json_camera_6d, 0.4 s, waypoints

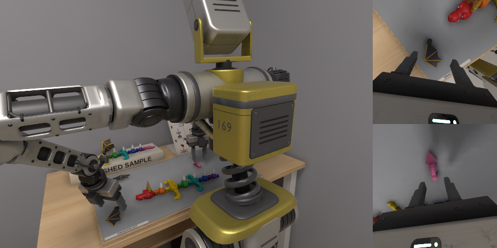R 63 166 1041, 4 96 27, 95 -12 30, 43. L -249 270 708, 15 77 62, 96 4 -28, 78. Base. Camera 516, -4 -96 -27
{"right": {"position": [0.063, 0.166, 1.041], "rotation": [-0.322, -0.248, 0.914, 0.946, -0.124, 0.300], "gripper": 0.043}, "left": {"position": [-0.249, 0.270, 0.708], "rotation": [0.242, -0.638, 0.731, 0.958, 0.040, -0.283], "gripper": 0.078}, "base": [0.000, 0.000, 0.000]}

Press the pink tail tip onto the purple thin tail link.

{"right": {"position": [0.064, 0.181, 1.046], "rotation": [-0.322, -0.248, 0.914, 0.946, -0.124, 0.300], "gripper": 0.043}, "left": {"position": [-0.249, 0.270, 0.708], "rotation": [0.245, -0.636, 0.731, 0.958, 0.041, -0.285], "gripper": 0.078}, "base": [0.000, 0.000, 0.000]}
